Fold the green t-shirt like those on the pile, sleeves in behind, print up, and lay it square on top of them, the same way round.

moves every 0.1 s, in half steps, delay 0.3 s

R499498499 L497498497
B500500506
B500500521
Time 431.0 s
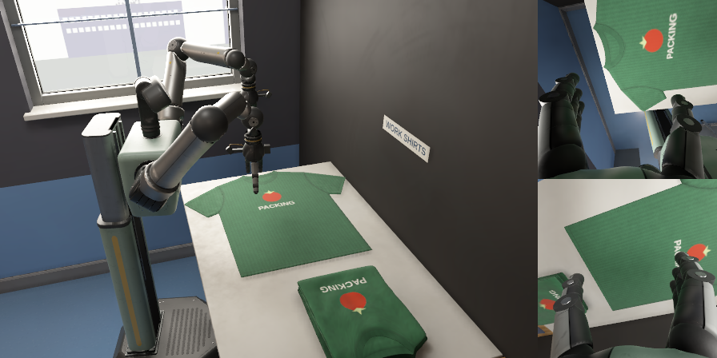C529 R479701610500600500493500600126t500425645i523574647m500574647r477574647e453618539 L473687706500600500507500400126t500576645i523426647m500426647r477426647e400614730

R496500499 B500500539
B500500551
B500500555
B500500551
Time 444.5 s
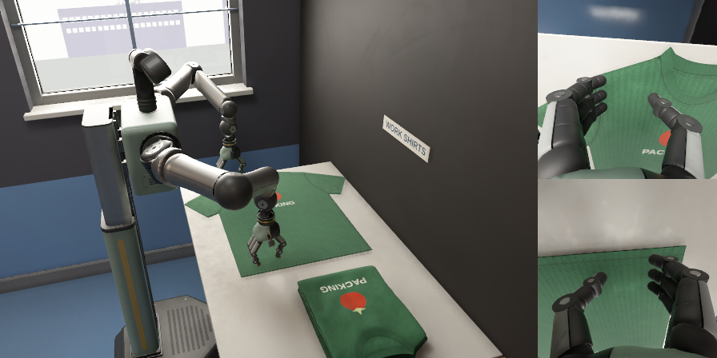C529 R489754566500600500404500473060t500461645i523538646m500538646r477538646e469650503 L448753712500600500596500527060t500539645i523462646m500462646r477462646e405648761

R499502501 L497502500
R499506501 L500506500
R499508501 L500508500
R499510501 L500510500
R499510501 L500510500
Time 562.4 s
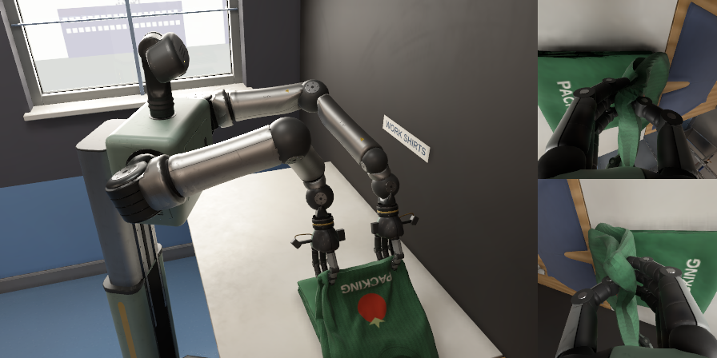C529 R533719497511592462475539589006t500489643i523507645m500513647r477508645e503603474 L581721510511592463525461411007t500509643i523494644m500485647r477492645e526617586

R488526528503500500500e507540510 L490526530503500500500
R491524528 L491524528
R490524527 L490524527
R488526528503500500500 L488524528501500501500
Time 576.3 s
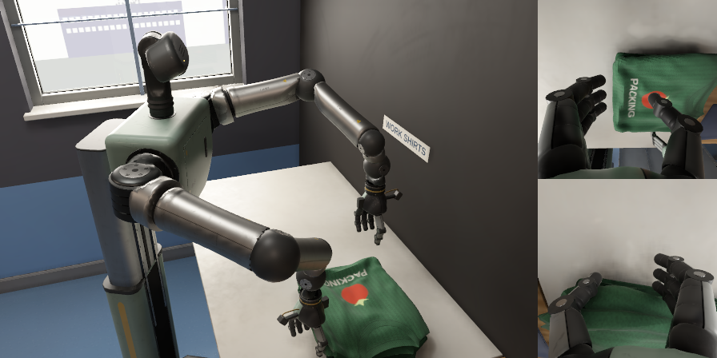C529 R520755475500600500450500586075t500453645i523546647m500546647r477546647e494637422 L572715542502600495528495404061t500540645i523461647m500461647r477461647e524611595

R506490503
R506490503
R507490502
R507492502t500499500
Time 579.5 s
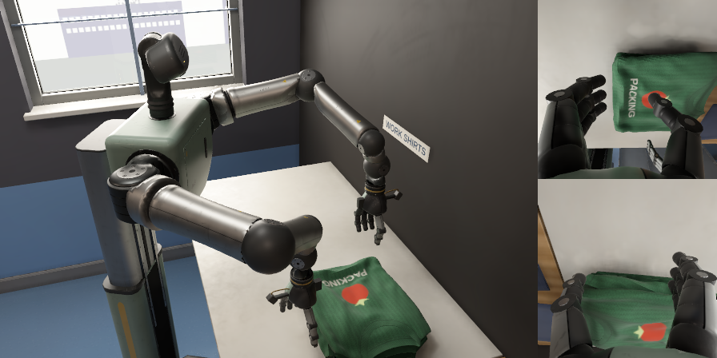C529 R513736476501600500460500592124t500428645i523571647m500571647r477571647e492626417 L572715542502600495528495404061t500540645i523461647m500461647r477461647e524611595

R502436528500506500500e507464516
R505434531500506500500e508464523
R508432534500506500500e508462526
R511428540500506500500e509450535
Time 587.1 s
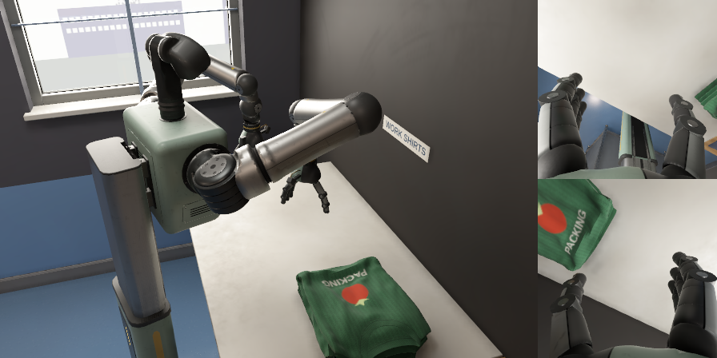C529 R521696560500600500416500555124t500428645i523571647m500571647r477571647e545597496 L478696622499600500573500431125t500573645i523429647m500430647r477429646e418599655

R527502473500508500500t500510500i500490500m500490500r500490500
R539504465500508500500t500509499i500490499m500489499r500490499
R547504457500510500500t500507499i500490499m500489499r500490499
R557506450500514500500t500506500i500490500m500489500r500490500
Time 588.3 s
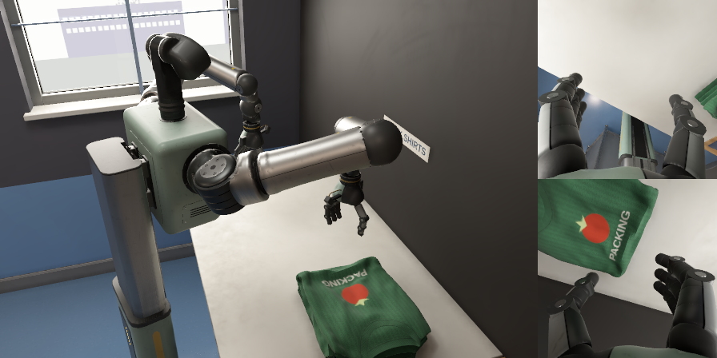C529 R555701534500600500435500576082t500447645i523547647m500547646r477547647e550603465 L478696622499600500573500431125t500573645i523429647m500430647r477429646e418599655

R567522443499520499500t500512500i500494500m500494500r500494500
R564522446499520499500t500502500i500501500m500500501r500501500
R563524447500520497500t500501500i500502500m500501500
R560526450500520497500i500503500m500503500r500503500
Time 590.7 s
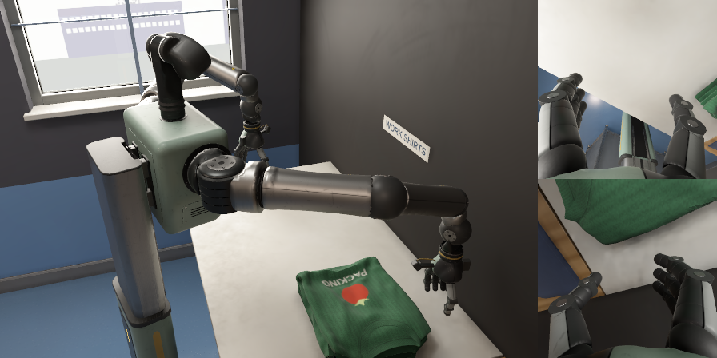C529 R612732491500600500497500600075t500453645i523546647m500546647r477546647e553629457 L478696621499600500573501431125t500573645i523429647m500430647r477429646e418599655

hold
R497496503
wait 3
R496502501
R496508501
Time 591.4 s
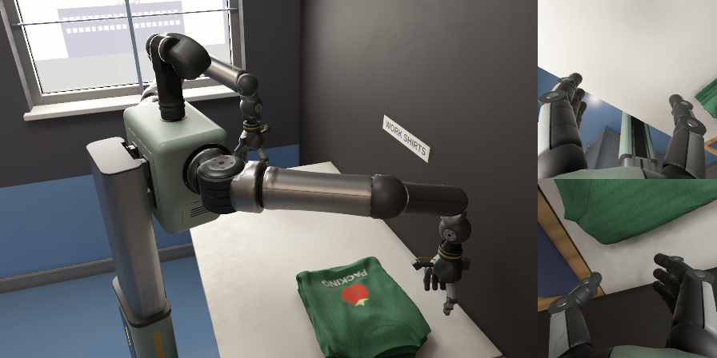C529 R612732491500600500497500600075t500453645i523546647m500546647r477546647e553629457 L478696621499600500573501431125t500573645i523429647m500430647r477429646e418599655

R494518503
R494528506
R494534506
R494536506
R494536506
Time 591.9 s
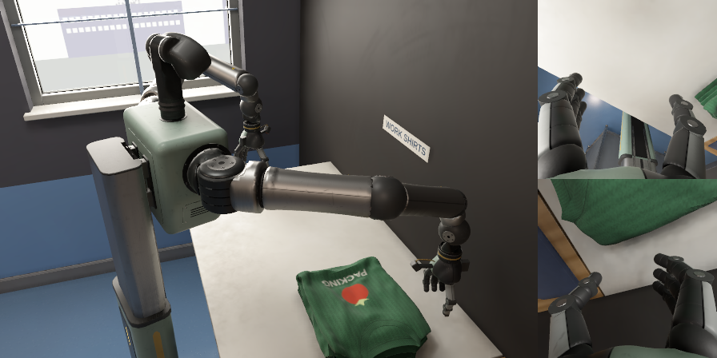C529 R612735492500600500497500600075t500453645i523546647m500546647r477546647e553631458 L478696621499600500573501431125t500573645i523429647m500430647r477429646e418599655

R494536506
R494534506
R493534507
R494534506
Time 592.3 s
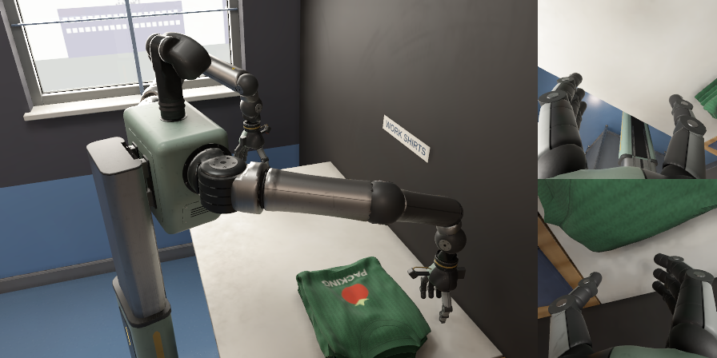C529 R611744493500600500497500600075t500453645i523546647m500546647r477546647e553636461 L478696621499600500573501431125t500573645i523429647m500430647r477429646e418599655

R493530504
R494520503
R496512501
R497504500
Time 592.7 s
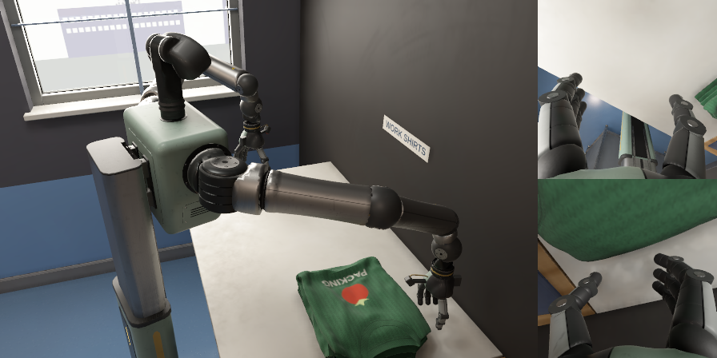C529 R610751494500600500497500600075t500453645i523546647m500546647r477546647e553641464 L478696621499600500573501431125t500573645i523429647m500430647r477429646e418599655

hold
hold
hold
R497498497499500501500
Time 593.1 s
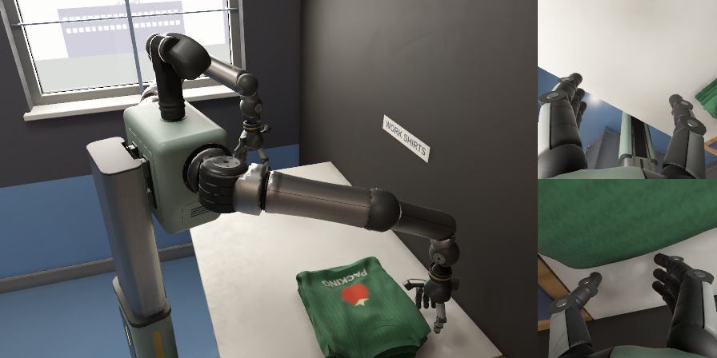C529 R610754495500600500497500600075t500453645i523546647m500546647r477546647e553642465 L478696621499600500573501431125t500573645i523429647m500430647r477429646e418599655

hold
R493498498
R490498498
R489496497
R487496496
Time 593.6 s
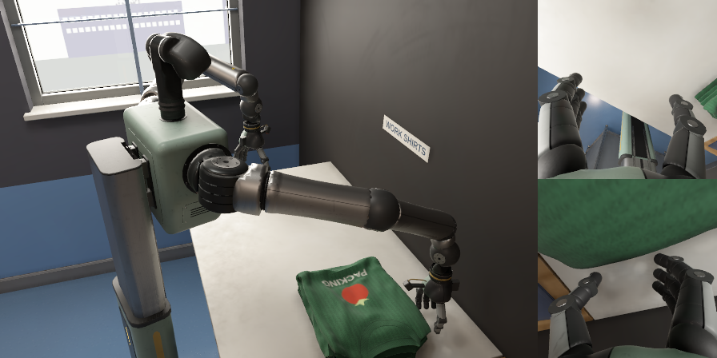C529 R610754495499600500497500600075t500453645i523546647m500546647r477546647e553642465 L478696622499600500573501431125t500573645i523429647m500430647r477429646e418599655

R484496496
R486496497
R487496498
R489494497
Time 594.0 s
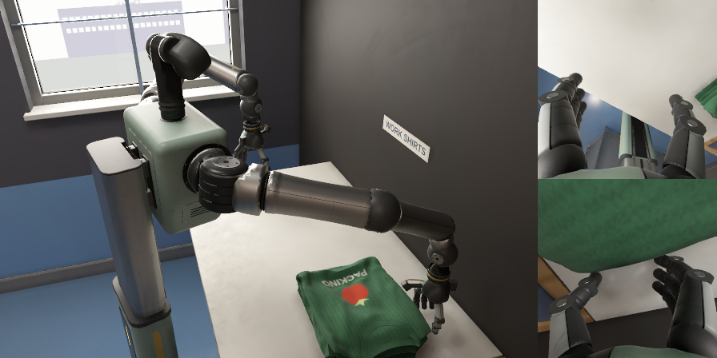C529 R608754494499600500497500600075t500453645i523546647m500546647r477546647e553642462 L478696621499600500573501431125t500573645i523429647m500430647r477429646e418599655

R489492497
R489492497
R487492496
R487492496
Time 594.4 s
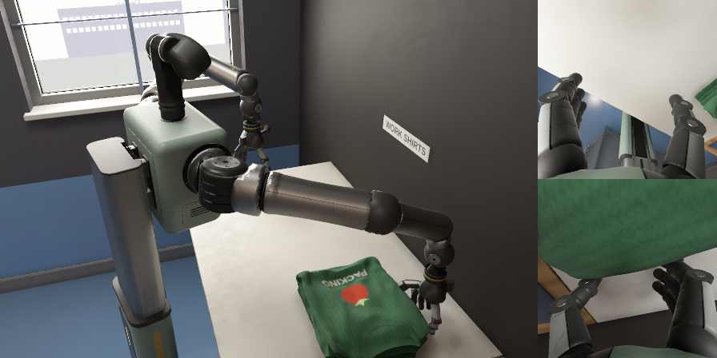C529 R606753493499600500497500600075t500453645i523546647m500546647r477546647e552640460 L478696622499600500573501431125t500573645i523429647m500430647r477429646e418599655

R487490498
R487490498
R487492496
R487492496
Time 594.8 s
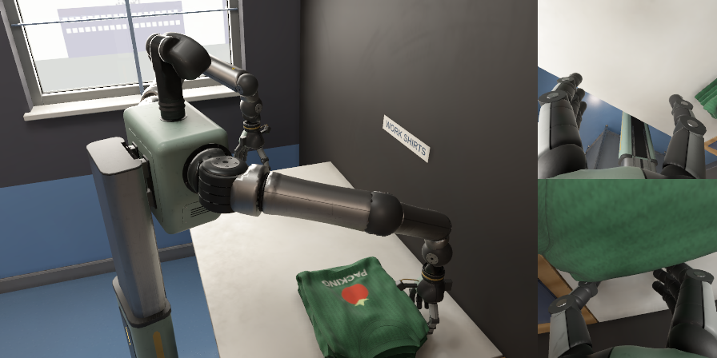C529 R604752493500600500497500600075t500453645i523545647m500546647r477546647e552639457 L478696621499600500573501431125t500573645i523429647m500430647r477429646e418599655

R486492497
R486494497e500494497
R487494496e501494499
R489494497t500499499e499492499
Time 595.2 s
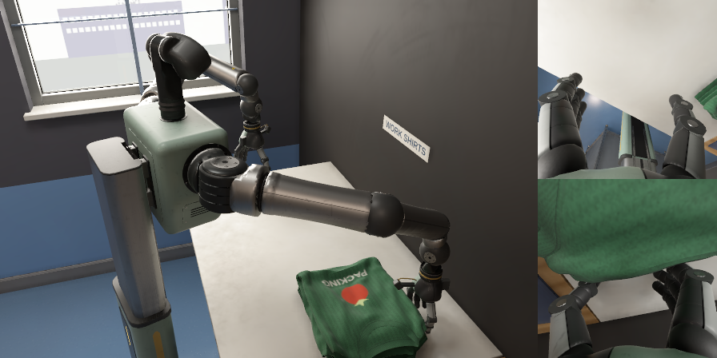C529 R602751492500600500497500600075t500453645i523545647m500546647r477546647e552638454 L478696621499600500573501431125t500573645i523429647m500430647r477429646e418599655

R490496498e500498500
R492496500
Ri500501500
hold
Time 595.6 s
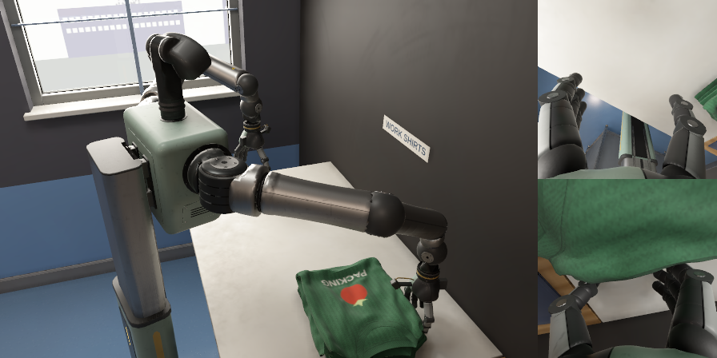C529 R600750492500600500497500600075t500452645i523546647m500546647r477546647e551636452 L478696621499600500573501431125t500573645i523429647m500430647r477429646e418599655

hold
Rt500500501
R500498500
R504496501
R510496504500500497500
R518496504
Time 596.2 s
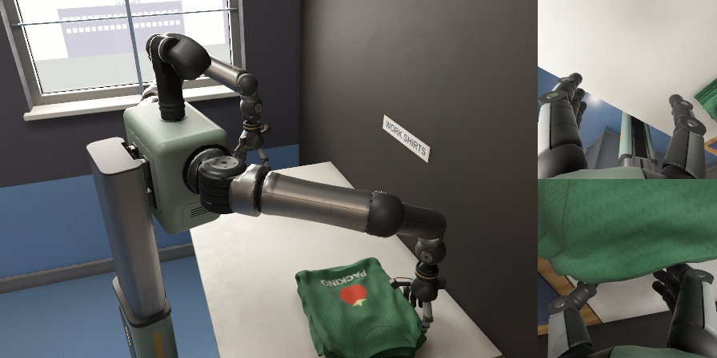C529 R599750492499600500497500600076t500452645i523546647m500546647r477546647e551636452 L478696621499600500573501431125t500573645i523429647m500430647r477429646e418599655

R523496506
R524492507
R523486506
R518478504
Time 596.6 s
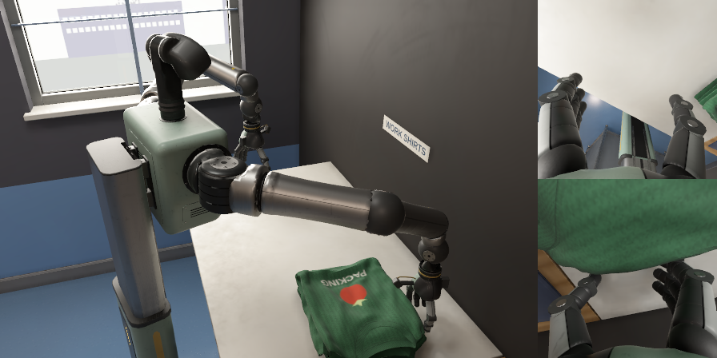C529 R603749493500600500497500600076t500452645i523546647m500546647r477546647e552637455 L478696621499600500573501431125t500573645i523429647m500430647r477429646e418599655

R511474503
R504472501
R500470500
R497468500
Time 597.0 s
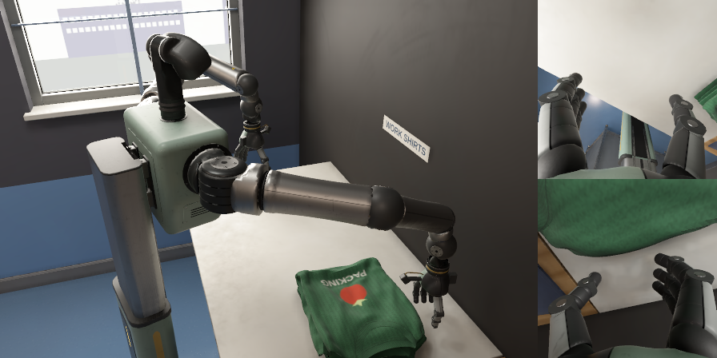C529 R608746494500600500497500600076t500452645i523546647m500546647r477546647e553636459 L478696622499600500573501431125t500573645i523429647m500430647r477429646e418599655

R496468501t500497500i500503500m500504500r500504500
R494468500t500494500i500507500m500507500r500507500
R494468500t500490500i500510500m500510500r500510500
R494470500t500488500i500511500m500511500r500511500
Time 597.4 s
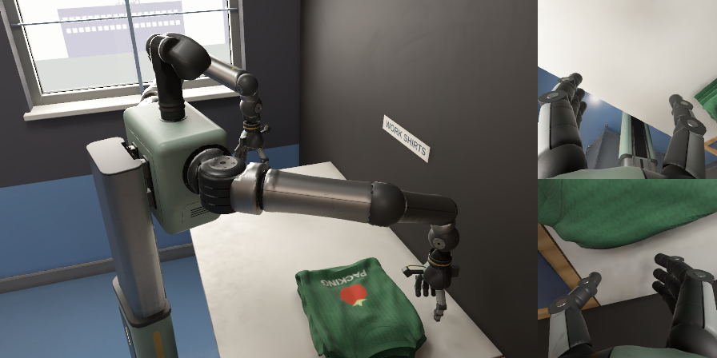C529 R608739494501600500497500600077t500452645i523547647m500546647r477546647e553632457 L478696621499600500573501431125t500573645i523429647m500430647r477429646e418599655

R493472501t500487500i500512500m500512500r500512500
R494478500t500488500i500512500m500512500r500512500
R496486499t500487499i500510500m500510500r500510500
R496490499t500488500i500511500m500510500r500512500
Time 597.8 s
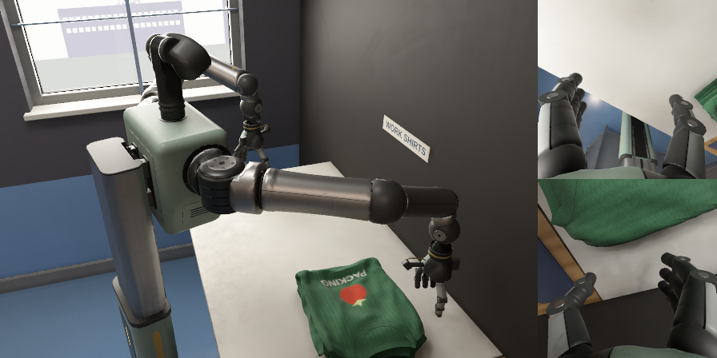C529 R607733494501600500497500600100t500440646i523559647m500559647r477558647e552629454 L478696621499600500573501431125t500573645i523429647m500430647r477429646e418599655

R494486500t500491500m500508500r500507500
R492478500500498500500t500495500r500505500
R487470501i500501500
R484462501500496500500e497476494
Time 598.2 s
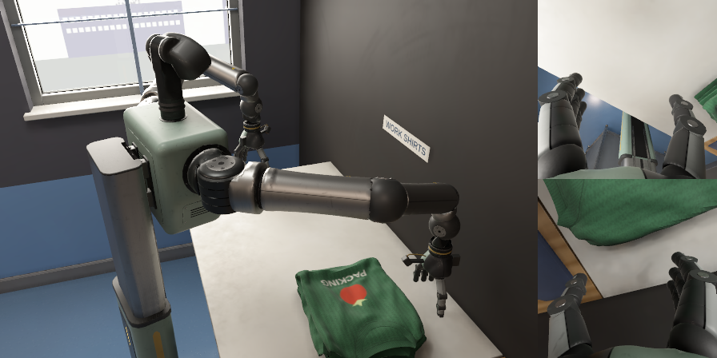C529 R606731494501600500497500600126t500426645i523573647m500572647r477573647e552628453 L478696621499600500573501431125t500573645i523429647m500430647r477429646e418599655

R482454501500496500500
R476450501501496501500
R470448501501494501500
R469446500500494500500
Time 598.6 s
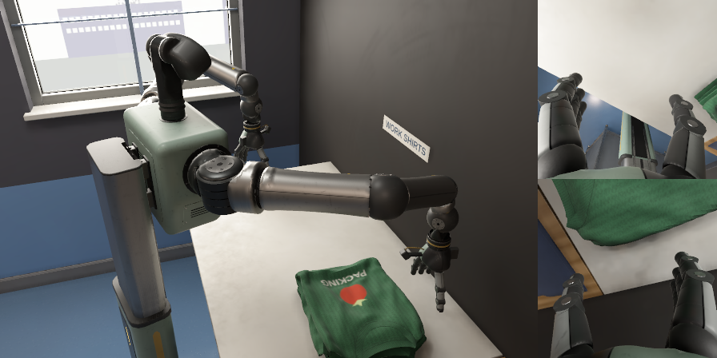C529 R604723494501600500494500600126t500425645i523574647m500574647r477574647e551623450 L478696621499600500573501431125t500573645i523429647m500430647r477429646e418599655

R467448501499496501500
R463448502499496501500
R460450502500494500500e488464481
R458450502500494500500e487462484
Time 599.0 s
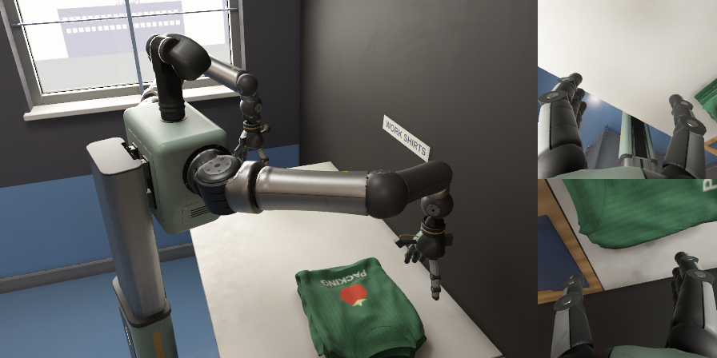C529 R597712494500600500491500600126t500424645i523574647m500574647r477574647e549618444 L478696621499600500573501431125t500573645i523429647m500430647r477429646e418599655

R453450504500494500500e486466483
R450452501e486468486
R449452502501496501500e485470484
R445452504500494503500e485470484
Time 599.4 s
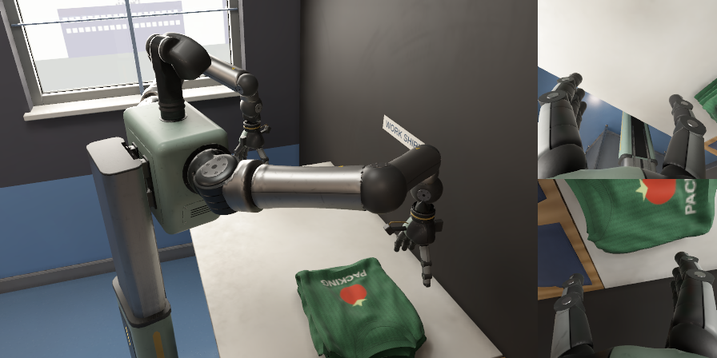C529 R589701495501600500486500599126t500424645i523574647m500574647r477574647e545611438 L478696621499600500573501431125t500573645i523429647m500430647r477429646e418599655

R441452502499494501500e483468486
R439452503500494500500e482472484
R435454502500494500500e480470486
R432456502e480472486
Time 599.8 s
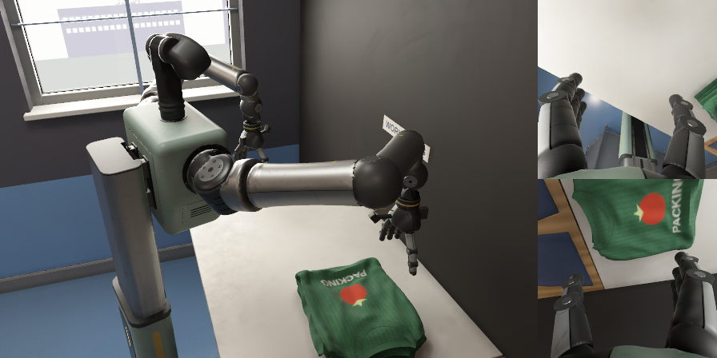C529 R577691495501600500482500598126t500424645i523574647m500574647r477574647e541604433 L478696621499600500573501431125t500573645i523429647m500430647r477429646e418599655

R428454503501496501500e479470487
R428456503500494503500e479470487
R428458503499494501500e482472490
R428462503500494500500e479470493
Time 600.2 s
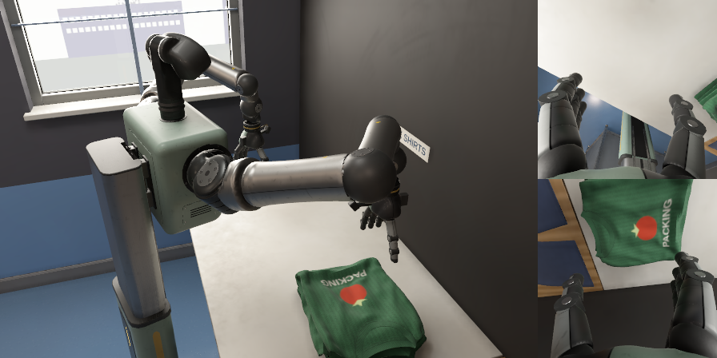C529 R563682496501600500479500598126t500424645i523574647m500574647r477574647e536598428 L478696621499600500573501431125t500573645i523429647m500430647r477429646e418599655

R436466503e479470493
R446472502501496501500e483478497
R459480501
R473486501
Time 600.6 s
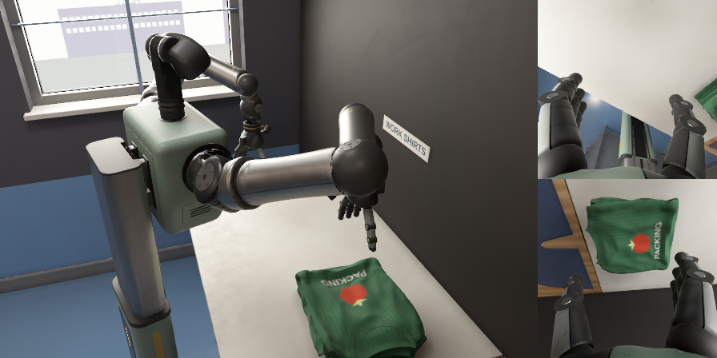C529 R548674496501600500475500597126t500424645i523574647m500574647r477574647e531592425 L478696622499600500573501431125t500573645i523429647m500430647r477429646e418599655

R486492500
hold
hold
hold
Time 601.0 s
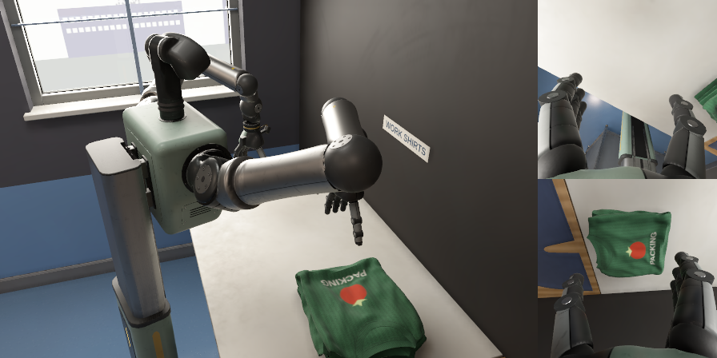C529 R542671496501600500474500596126t500424645i523574647m500574647r477574647e529591424 L478696622499600500573501431125t500573645i523429647m500430647r477429646e418599655

hold
hold
hold
hold
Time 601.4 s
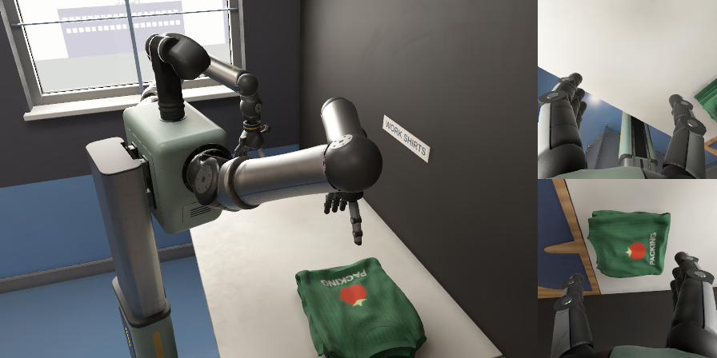C529 R542671496500600500474500596126t500424645i523574647m500574647r477574647e529591424 L478696621499600500573501431125t500573645i523429647m500430647r477429646e418599655

hold
hold
hold
hold
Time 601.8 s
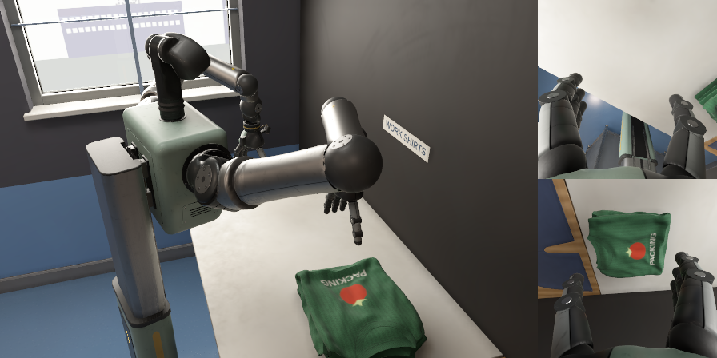C529 R542671496500600500474500596126t500424645i523574647m500574647r477574647e529591424 L478696621499600500573501431125t500573645i523429647m500430647r477429646e418599655

done
